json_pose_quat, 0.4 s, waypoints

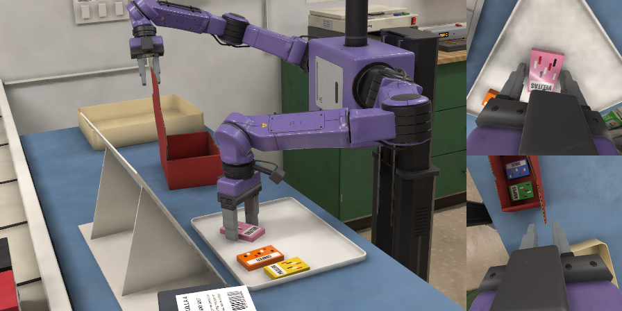R 603 -182 1111, 0 43 -90, 100 -2 -1, 29. L 489 401 898, -1 0 -100, -76 -65 1, 64. Base. Camera 749 1532 1481, -20 -92 -34, -97 23 -5
{"right": {"position": [0.603, -0.182, 1.111], "rotation": [0.155, -0.698, -0.682, -0.153], "gripper": 0.029}, "left": {"position": [0.489, 0.401, 0.898], "rotation": [0.002, 0.908, -0.419, -0.003], "gripper": 0.064}, "base": [0.000, 0.000, 0.000]}

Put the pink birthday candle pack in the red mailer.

{"right": {"position": [0.603, -0.183, 1.110], "rotation": [0.157, -0.698, -0.682, -0.153]}, "left": {"rotation": [-0.003, 0.910, -0.415, 0.002], "gripper": 0.041}}
